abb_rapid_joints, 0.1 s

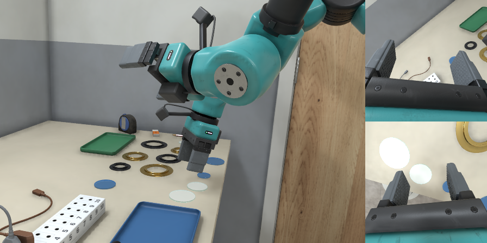R joints -15 58 85 160 -32 -20, 661 76 61, 16 20 -97, 77 -64 0, 64. L joints -3 25 128 1 -54 124, 649 264 279, 99 -10 -13, -16 -80 -58, 94. Camera 283 725 333, 52 -82 -23, -84 -54 6
T_ROB_R: MoveAbsJ [-15.5,57.8,85.4,159.8,-31.8,-19.8], vmax, fine, tool0;
T_ROB_R: g_MoveTo 63.7;
T_ROB_L: MoveAbsJ [-3.5,25.1,127.7,0.8,-53.8,123.9], vmax, fine, tool0;
T_ROB_L: g_MoveTo 94.0;

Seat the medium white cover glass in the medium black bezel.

T_ROB_R: MoveAbsJ [-15.8,58.8,86.6,160.0,-30.0,-22.6], vmax, fine, tool0;
